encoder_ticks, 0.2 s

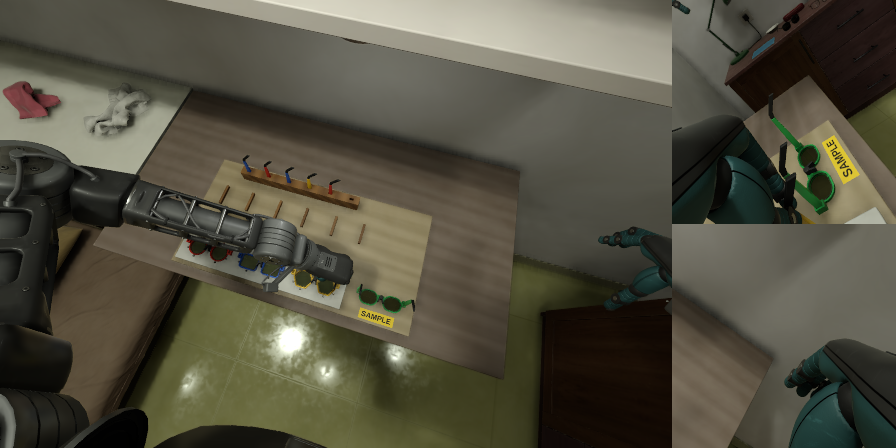R joints 72 98 -77 128 -113 54 -142, 449 -409 341, 0 0 -100, 100 0 0, 96, tips 15 -12 123, 21 106 124, 4 106 125, -13 107 122. L joints 76 49 -118 121 63 -21 -7, 330 48 133, 4 -10 -99, -7 99 -11, 0, tips 16 -38 125, 17 -53 126, 7 -44 65, -10 -43 57. Torso joints 463. Base. Head 17 69. Camera 213 17 821, 35 11 -93, 30 -96 0
2873,3165,1171,3504,765,2662,435,96,15,-12,123,21,106,124,4,106,125,-13,107,122,2910,2605,709,3430,2761,1811,1969,0,16,-38,125,17,-53,126,7,-44,65,-10,-43,57,463,0,0,2048,2244,2831

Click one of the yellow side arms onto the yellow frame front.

2873,3165,1171,3504,765,2662,435,96,15,-12,123,21,106,124,4,106,125,-13,107,122,2903,2601,708,3423,2757,1815,1967,0,17,-46,122,18,-44,123,7,-44,65,-10,-43,57,463,0,0,2048,2244,2831
